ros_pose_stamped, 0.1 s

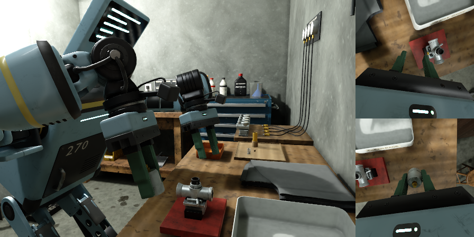R 566 -323 199, 32 -6 -94, 17 -98 12, 34. L 569 -6 156, 32 -17 -93, -45 -89 1, 44. Base. Camera 760 -640 376, -40 90 -18, 91 40 -3
right_pose: {position: {x: 0.5664, y: -0.3226, z: 0.1992}, orientation: {x: 0.982, y: 0.095, z: 0.160, w: 0.043}}
right_gripper: {position: 0.0340}
left_pose: {position: {x: 0.5689, y: -0.0057, z: 0.1556}, orientation: {x: 0.957, y: -0.227, z: 0.176, w: 0.046}}
left_gripper: {position: 0.0435}
base: {forward: 0.0000, left: 0.0000, turn_left: 0.000}

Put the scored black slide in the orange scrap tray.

right_pose: {position: {x: 0.5663, y: -0.3227, z: 0.1994}, orientation: {x: 0.982, y: 0.095, z: 0.160, w: 0.043}}
right_gripper: {position: 0.0249}
left_pose: {position: {x: 0.5620, y: -0.0584, z: 0.1551}, orientation: {x: 0.946, y: -0.266, z: 0.176, w: 0.057}}
base: {forward: 0.0000, left: 0.0001, turn_left: 0.000}
